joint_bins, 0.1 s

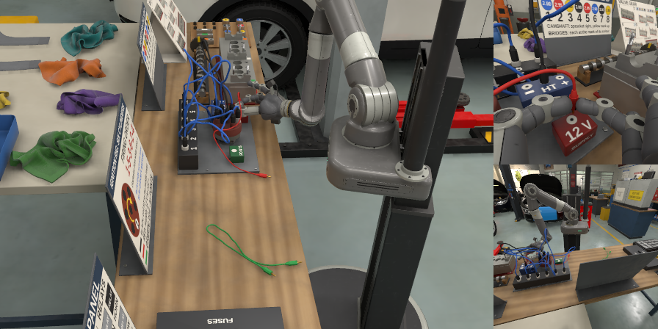R joints 65 53 11 139 114 101 -136, 490 -325 75, 92 -35 -18, -35 -94 0, 4, tips 0 -17 159, 30 93 177, 0 10 161, -30 93 177. Torso joints 812. Base. Camera 198 1501 1171, 11 -79 -60, -99 -17 3

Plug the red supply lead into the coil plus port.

128 128 127 127 126 127 129 0 128 128 128 128 128 128 128 128 128 128 128 128 128 128 128 128
